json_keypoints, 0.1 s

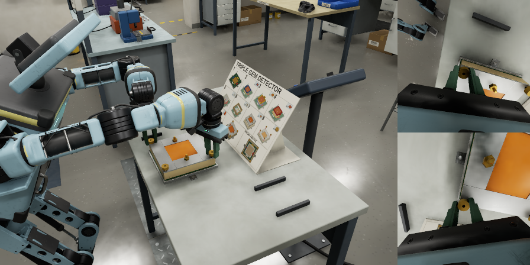R 679 -91 64, 0 0 -100, -67 74 0, 25. L 458 30 64, 0 0 -100, 93 35 0, 23. Base. Camera 554 -1004 749, 7 84 -54, 99 -12 -5
{"right": {"points": [678.2, -91.3, 183.6, 693.5, -107.6, 63.6, 663.6, -74.4, 63.6]}, "left": {"points": [457.2, 30.8, 184.3, 477.7, 38.1, 64.3, 437.4, 22.8, 64.3]}, "base": [0.0, 0.0, 0.000]}

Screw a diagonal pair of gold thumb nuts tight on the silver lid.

{"right": {"points": [678.1, -91.4, 185.6, 685.3, -98.6, 65.6, 671.7, -83.6, 65.6]}, "left": {"points": [456.8, 30.4, 186.3, 467.0, 34.0, 66.3, 448.1, 26.8, 66.2]}}
